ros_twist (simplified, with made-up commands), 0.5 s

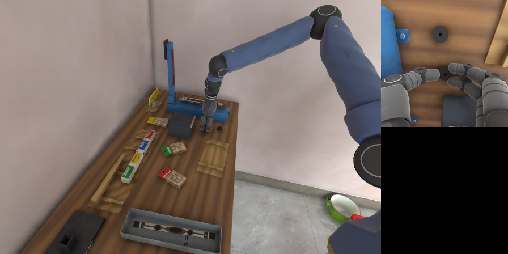R 399 -813 11, 1 -1 -100, 40 92 0, 15, tips 0 -21 158, 15 17 160, -15 17 160. Base. Camera 683 -2 679, -19 -76 -62, -98 18 7

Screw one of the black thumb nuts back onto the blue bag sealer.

twist: {linear: {x: -0.001, y: 0.001, z: 0.107}, angular: {x: 0.00, y: 0.00, z: 0.00}}
gripper: {position: 0.001}
thumb: {thumb_x: 0.000, thumb_y: 0.000, thumb_z: 0.000}
index: {index_x: 0.000, index_y: 0.000, index_z: 0.000}
middle: {middle_x: 0.000, middle_y: 0.000, middle_z: 0.000}
cmd_vel: {linear: {x: 0.000, y: 0.000}, angular: {z: 0.000}}
